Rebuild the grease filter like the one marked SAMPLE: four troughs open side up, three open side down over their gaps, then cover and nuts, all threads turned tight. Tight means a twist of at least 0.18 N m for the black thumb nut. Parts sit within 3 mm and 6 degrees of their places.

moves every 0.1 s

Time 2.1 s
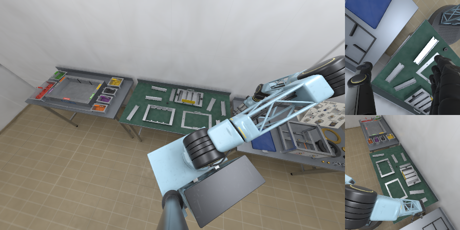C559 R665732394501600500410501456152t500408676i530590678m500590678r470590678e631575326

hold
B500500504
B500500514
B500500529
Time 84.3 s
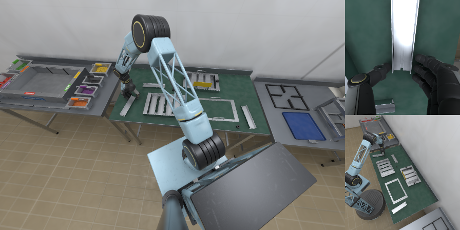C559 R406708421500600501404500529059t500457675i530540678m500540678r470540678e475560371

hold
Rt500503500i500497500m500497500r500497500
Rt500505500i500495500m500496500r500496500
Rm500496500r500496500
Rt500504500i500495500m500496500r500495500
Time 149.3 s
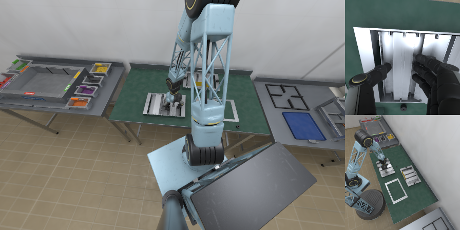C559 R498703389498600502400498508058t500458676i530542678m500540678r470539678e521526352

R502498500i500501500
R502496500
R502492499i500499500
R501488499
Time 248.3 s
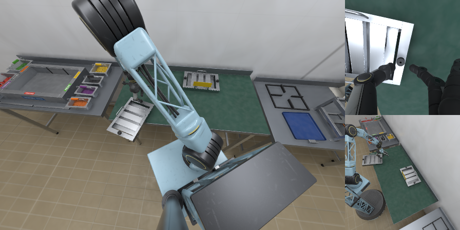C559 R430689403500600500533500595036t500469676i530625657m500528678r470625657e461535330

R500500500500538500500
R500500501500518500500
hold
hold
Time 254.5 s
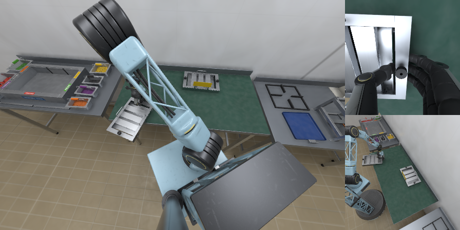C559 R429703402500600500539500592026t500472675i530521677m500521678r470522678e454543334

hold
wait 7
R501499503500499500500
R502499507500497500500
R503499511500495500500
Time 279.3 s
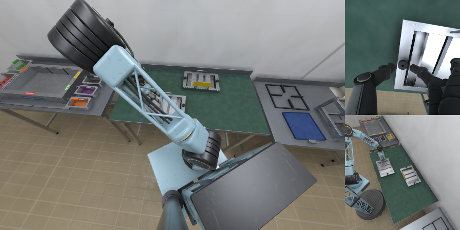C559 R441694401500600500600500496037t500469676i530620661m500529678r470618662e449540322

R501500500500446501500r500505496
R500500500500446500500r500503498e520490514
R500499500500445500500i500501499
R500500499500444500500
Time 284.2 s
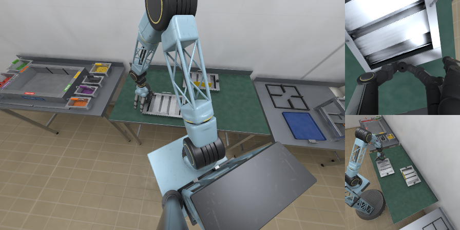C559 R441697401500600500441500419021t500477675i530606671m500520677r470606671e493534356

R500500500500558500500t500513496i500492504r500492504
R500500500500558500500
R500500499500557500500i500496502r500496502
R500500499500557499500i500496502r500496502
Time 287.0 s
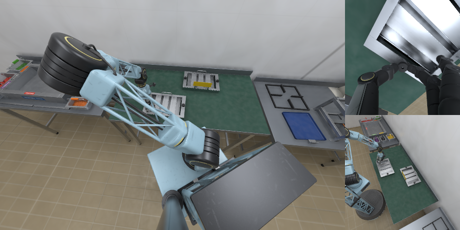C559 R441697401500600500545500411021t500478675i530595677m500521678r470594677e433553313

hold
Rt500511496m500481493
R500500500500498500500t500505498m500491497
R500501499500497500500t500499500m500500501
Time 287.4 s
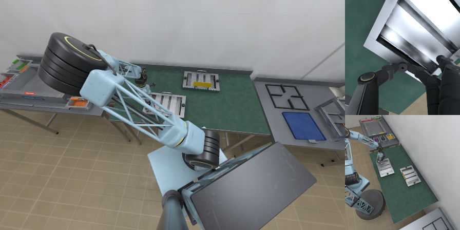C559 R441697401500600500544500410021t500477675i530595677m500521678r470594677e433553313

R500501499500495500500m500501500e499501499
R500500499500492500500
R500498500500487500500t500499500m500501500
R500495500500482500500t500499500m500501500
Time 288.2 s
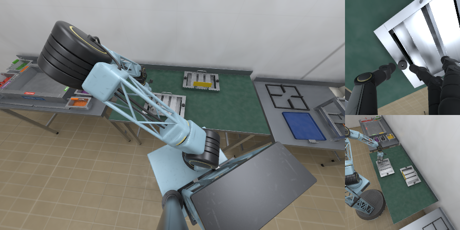C559 R441694401500600500579500438036t500470676i530608670m500528678r470607670e439547315

R500499500500450500500i500515489r500515489
R500499500500449501500i500512491r500512490e520486514
R500500500500448501500i500509493r500509493
R500500500500446500500
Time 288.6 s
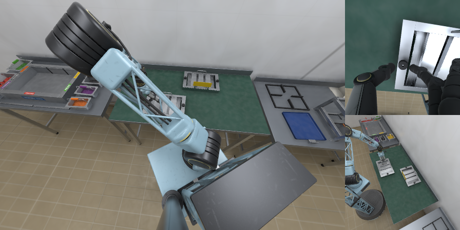C559 R441694401500600500600500505037t500469676i530623658m500529678r470623659e447541320

R501499500500446500500
R500499500500446501500i500501499
R500500500500446501500
R500500500500446501500
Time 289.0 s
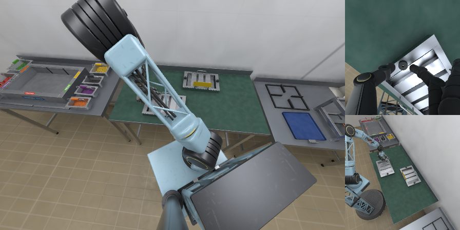C559 R441694401500600500569500572037t500469676i530624657m500529678r470624657e456536327

R500499499500446500500
R501499500500445500500r500500499
R501499500500444500500
R501500500500443501500r500501499
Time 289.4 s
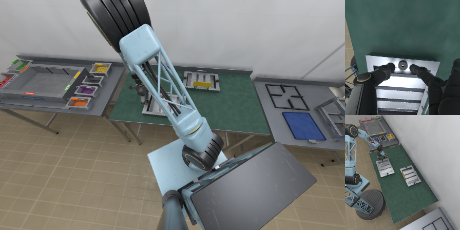C559 R441694401500600501499499600037t500469676i530625657m500529678r470622660e466533334

R500500500499443501500r500503497e521496516
R500500500499443500500r500503497
R500500500500444500500r500505496
R500500500500444501500
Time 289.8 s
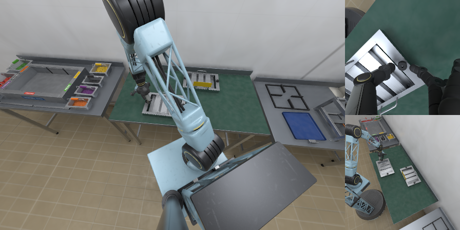C559 R441694401500600500428500569037t500469676i530625657m500529678r470621661e474532340

R501499500500443501500
R500500501500443500500r500503497
R500500500500443500500
R501500500500444500500
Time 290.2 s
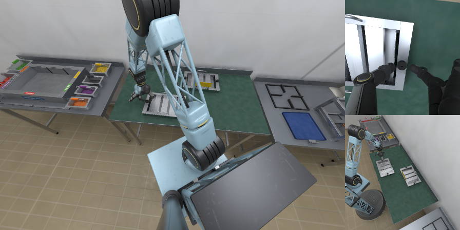C559 R441694401500600500400500497037t500469676i530625657m500529678r470623659e483532346

R501499500500444501500
R500499500500443501500
R500500500499443500500
R500501500499443500500
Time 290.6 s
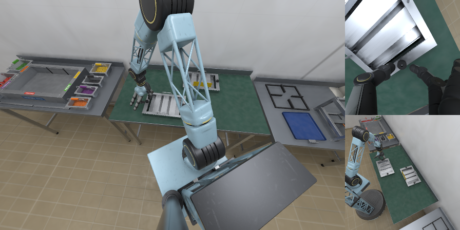C559 R441694401500600500432500426037t500469676i530625657m500529678r470622659e492532353

R500500500500444500500e520505515
R500499500500444501500
R500499500500444501500
R501501501500444500500
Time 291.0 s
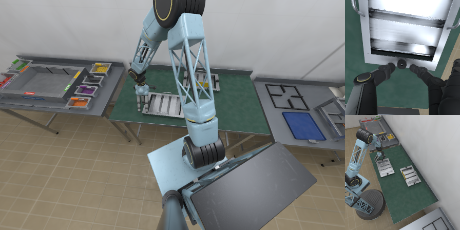C559 R441694401500600500495500400037t500469676i530625657m500529678r470622659e502535360

R501502500500449500500
R499504499500462500500
R500506500500474500500
R500508501500480501500
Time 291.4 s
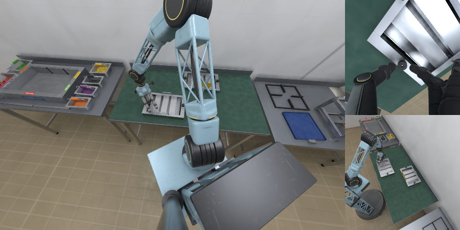C559 R441695401500600500558500418037t500469676i530625657m500529678r470622659e507538365

R500506500500483501500e504505507
R501503499500490500500e501503504
hold
R500500500
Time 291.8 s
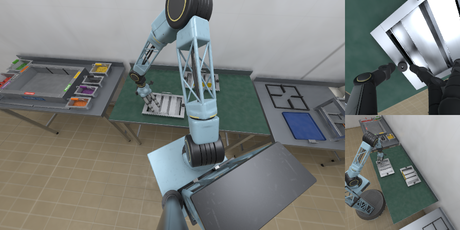C559 R441697401500600500570500429037t500469676i530625657m500529678r470622659e509540367

hold
Rt500501500m500499500r500502498
Rt500504500m500495500
R500500500500501500500t500505500
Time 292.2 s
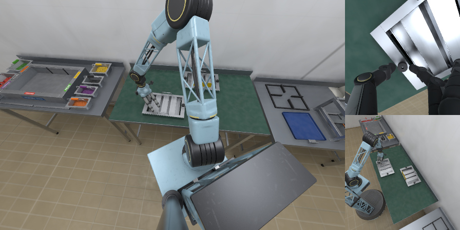C559 R441697401500600501570500428032t500471676i530625657m500526678r470621660e509540367

Rt500505500m500495500r500503497
R500500499500501500500t500505500m500495500
R500499499500502500500t500505500m500495500
Rt500502499i500499501m500496498
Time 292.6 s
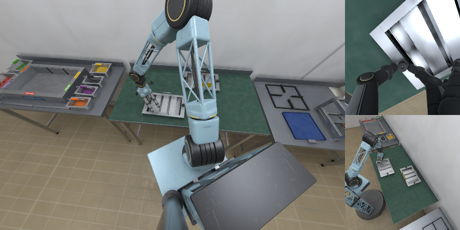C559 R441697401500600501568500427024t500475676i530625657m500522679r470621660e508540367

R500500500500506500500t500506498i500496503m500489496r500501499
R500501500500512500500t500511496i500493506m500482493r500497503
R500500500500526500500t500512495i500493506m500481492r500493505
R500500500500542500500t500513495i500492506m500480492r500492506
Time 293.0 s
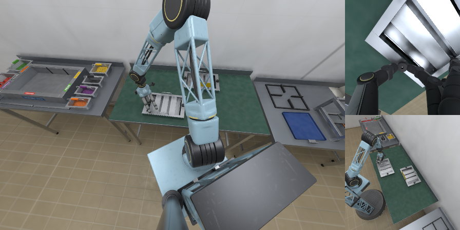C559 R441698400500600500548500412021t500476675i530618663m500520677r470615665e506539365

R500500500500553500500i500492506m500481493r500492506
R500500500500557500500i500492506r500492505e475491481
R500500500500558500500i500492505
R500500499500558499500i500492505
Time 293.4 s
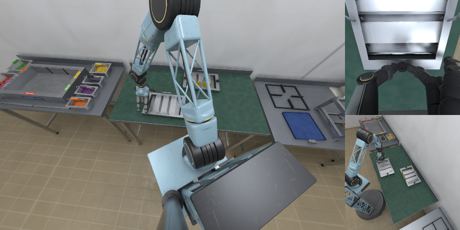C559 R441697401500600500471500404021t500476675i530607670m500520677r470606671e497536359

R500500499500557499500r500494503
R500500499500557500500i500494503r500493504
R500500499500558500500
R501500499500558500500i500495502r500495502
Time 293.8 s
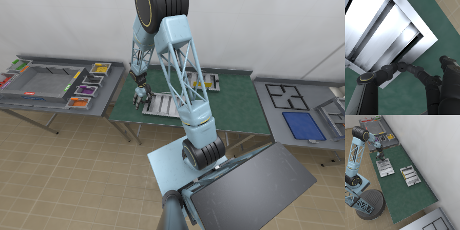C559 R441697401499600500411500454021t500476675i530601674m500520677r470600675e488534352

R500500499500558499500i500495502
R500500498500558499500t500513496i500495502r500497501e474499482
R500500498499558499500i500496502r500497501
R500500498500557500500
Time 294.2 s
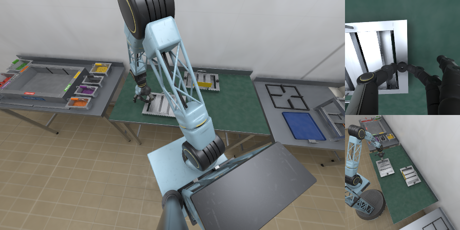C559 R441697401500600500403500523021t500476675i530596676m500520677r470596676e479533346

R500500498500557500500
R500500498500557499500e474503481
R499501498499558499500
R499500498500558499500
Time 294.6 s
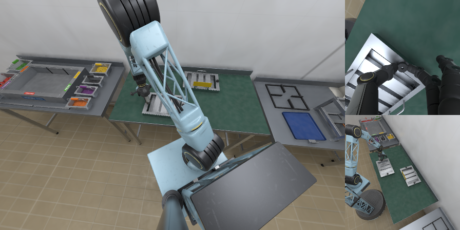C559 R442697401500600500458500591021t500477675i530595676m500520678r470594676e470534339

R499500498500558500500
R499501499500557500500
R499501499500557500500
R499500499499556499500e473509481
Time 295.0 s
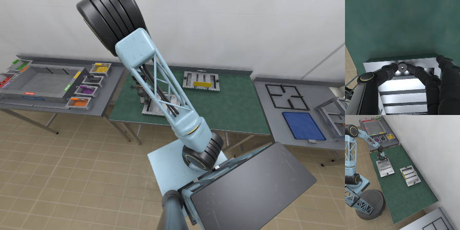C559 R441697401499600501536500593021t500477675i530594676m500521678r470594676e461536333

R499500499499555499500
R499501499500555499500
R499501499500554500500
R499501499500553500500
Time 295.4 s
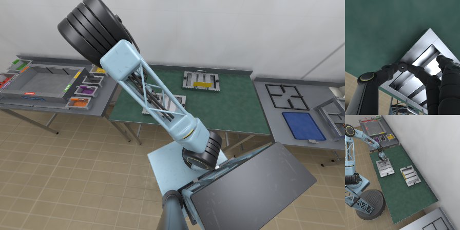C559 R442697401500600500590500543021t500477675i530594676m500521678r470594676e451540326

R499501500499553500500
R499501500500553499500e474516482
R499501500500552499500
R499501499500551499500
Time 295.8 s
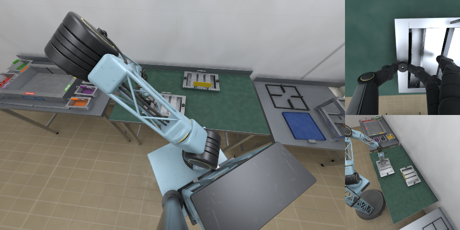C559 R441697401500600501596500471021t500477675i530594676m500521678r470594676e442546319

R500501500500551500500e478518485
R500501500500550500500
R500501500500550500500
R500501500499541500500
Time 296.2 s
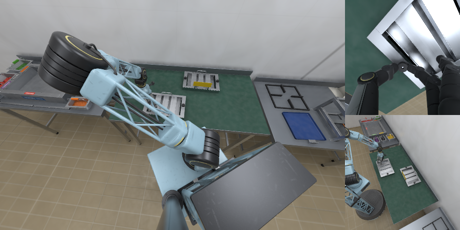C559 R441697401500600500555500416021t500477675i530594676m500521678r470594676e434552313

R500501500499523500500
R500500499500507500500
hold
hold
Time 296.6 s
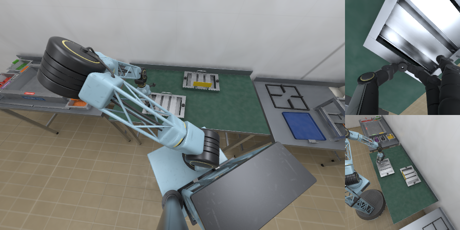C559 R441697401500600500544500410021t500477675i530594676m500521678r470594676e432554312

R500501500500498500500t500510496m500484494
R500501500500497500500t500504499m500494498
R500501499500495500500t500499500m500500501
R500500499500492500500m500501500e501499500
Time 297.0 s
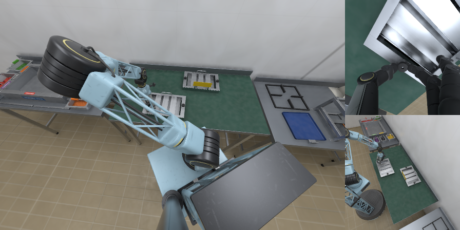C559 R441697401500600500548500412023t500476676i530594676m500522678r470594676e432554312

R500498499500487500500t500499500
R500495500500482500500t500499500
R500493500500480500500t500498500m500502500
R501492500500478500500t500494500i500509496m500506500r500509496
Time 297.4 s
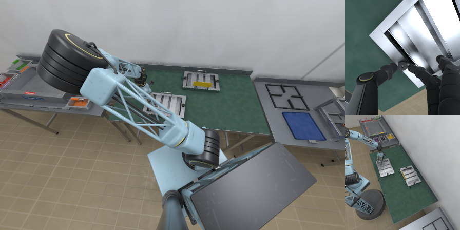C559 R441695400500600500568500427027t500474676i530595676m500524678r470595676e434551313

R500495500500469500500i500517491m500506500r500519490
R500497500500458500500i500517490r500520489
R501499500500451500500i500515490r500516489e519485514
R500499500500449501500i500514490r500511491
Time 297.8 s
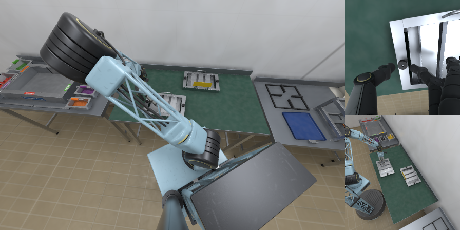C559 R441695400500600500597500476037t500469676i530615665m500529678r470616664e441545316

R500500500500448501500i500511491r500505496
R501500501500448500500i500507494r500510491
R501500500500448500500r500509492e520489514
R500500499500448500500r500505496
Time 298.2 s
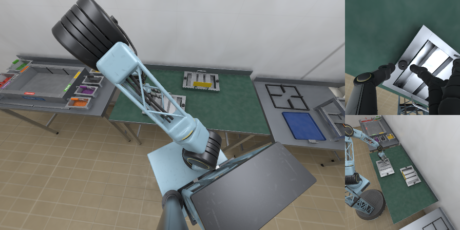C559 R441695401500600500588500547037t500469676i530624658m500530678r470622660e450540323

R500499500500447501500i500501499r500505496
R501499500500446501500r500502498
R500499500500445501500
R500500499500445500500r500501499
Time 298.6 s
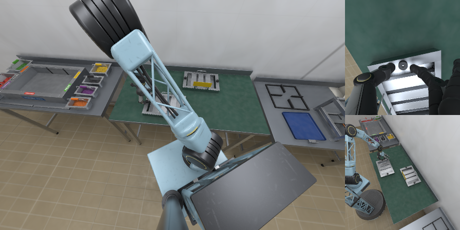C559 R441695400500600501532500595037t500469676i530624657m500530678r470623659e459535329

R500500500500444500500
R501500500500444500500
R501499500500443500500e521495515
R500499500499443500500
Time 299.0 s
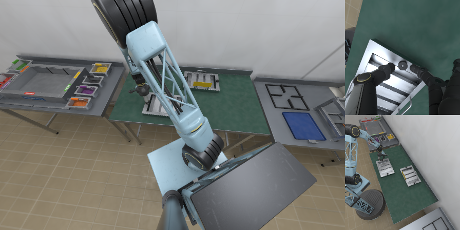C559 R441695400500600501464499593037t500469676i530624657m500530678r470623658e468533335

R500499500499443500500
R501500501500444501500
R501500500500444501500
R500500500500443501500
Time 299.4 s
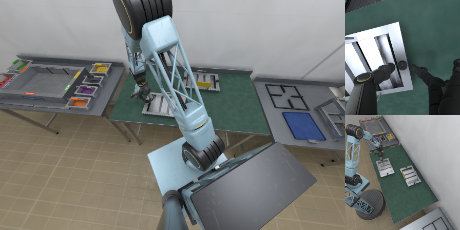C559 R441695400500600501405500530037t500469676i530624657m500530678r470623658e477532342

R500500500500443500500
R500500500500443500500e519501514
R500499499499444500500
R500500500499444500500
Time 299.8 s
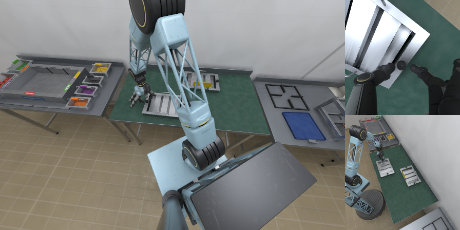C559 R441694400500600500412500453037t500469676i530624657m500530678r470623658e486532348

R501500501500444501500
R501500501500443501500
R500500500500443500500
R500500500500443500500
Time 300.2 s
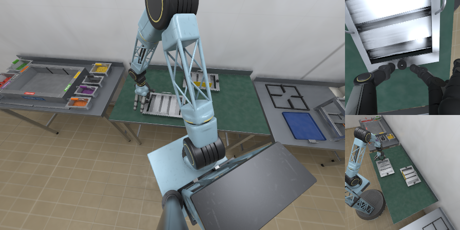C559 R441694401500600500462500407037t500469676i530624657m500530678r470623658e495533355

R500500500500444500500e521506515
R500499500500444501500
R500501500499447501500
R500504500499459500500
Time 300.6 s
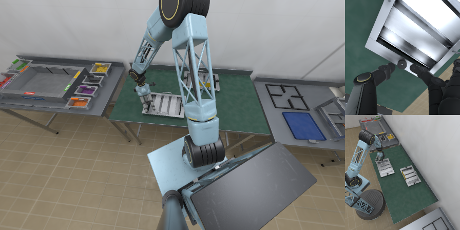C559 R441694401500600500545500411037t500469676i530624657m500530678r470623658e504536362

R500507500500472500500
R499508499500479500500
R500506500500482501500
R501503501500489501500
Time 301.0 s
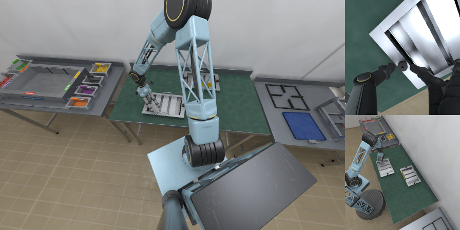C559 R441697401500600500569500428037t500469676i530624657m500530678r470623658e507539366

hold
hold
hold
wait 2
Rt500502500m500497500
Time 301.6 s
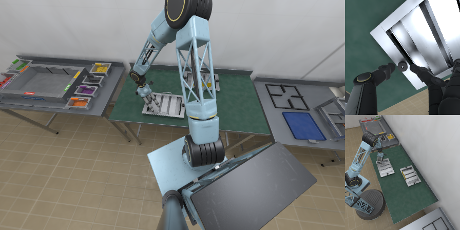C559 R441697401500600500570500429037t500469676i530624657m500530678r470623658e508540366

R501500500500501500500t500506500m500494500
Rt500509500m500491500
R501500500500502499500t500505500m500494500
Rt500505500m500494500
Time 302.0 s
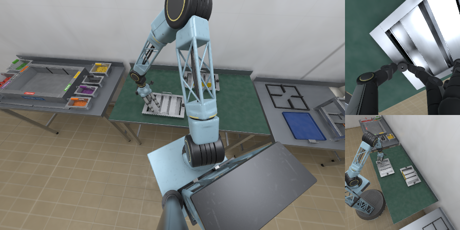C559 R441697401500600500569500428024t500475676i530624657m500523679r470623658e508539366

R500500500500502500500t500505498i500499501m500491497r500501499
Rt500517494i500494505m500475489r500498502
R500500500500502500500t500526488i500493506m500461479r500494505
R500500500500507500500t500527488i500492506m500461479r500491507
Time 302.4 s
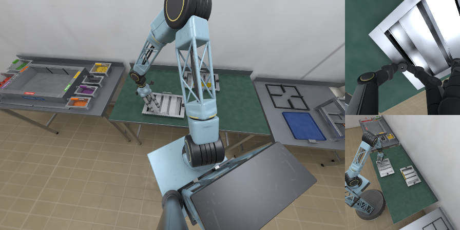C559 R441697401500600500567500426020t500477675i530620661m500520678r470621661e507539366

R500500500500514500500i500492506m500461479r500491507
R500500500500528500500i500492506r500492506e485494490
R500500500500541500500i500492505r500492505
R500500499500548500500i500492505r500493504
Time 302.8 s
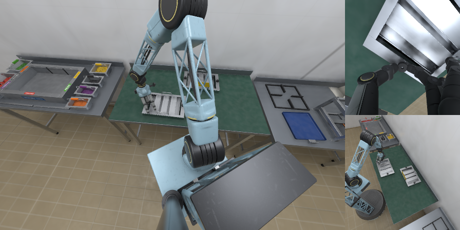C559 R441698401500600500537500407019t500477675i530611668m500520677r470610669e503538363

R500500500500549499500i500492505r500494503
R500500500500549499500i500492505r500493504
R500500499500549499500i500492505r500492504
R501500499500549500500
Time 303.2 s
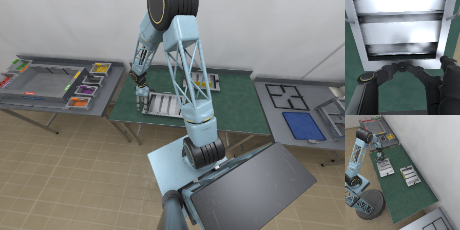C559 R441698401500600500478500402019t500477675i530602673m500520677r470603673e495535357

R501500499500549500500
R500500499500549499500r500496502
R500500499500549499500
R500500499500549499500e477497483
